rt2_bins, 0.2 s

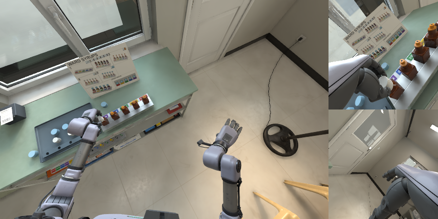R 390 -304 244, 37 -38 -85, 75 -42 51, 96, tips 15 -12 123, 26 105 124, 5 106 125, -16 106 122, -40 102 103. L 412 450 131, -1 1 -100, -94 -34 1, 26, tips 15 -27 124, 22 -67 125, 5 -68 125, -12 -42 58, -27 -38 54. Base. Camera 215 6 916, 36 4 -93, 10 -99 0

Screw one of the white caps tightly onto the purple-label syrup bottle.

0 128 128 128 128 128 128 0 128 128 128 128 128 128 128 128 128 128 128 128 128 128 128 127 128 128 129 128 48 225 128 128 128 128 128 128 128 128 128 128 128 128 128 128 128 128 128 128
